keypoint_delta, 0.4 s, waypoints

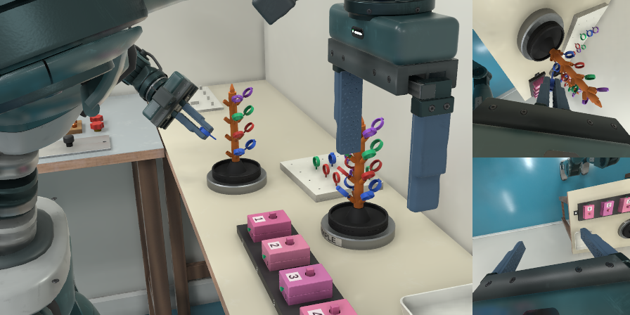R 107 191 452, 0 100 0, -27 0 96, 110. L -83 398 1149, 70 54 -47, 67 -72 18, 8. Base. Camera 515, -2 37 93, 100 5 0

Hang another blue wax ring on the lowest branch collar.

R500500500 L510518496497503499503497500 B500500500
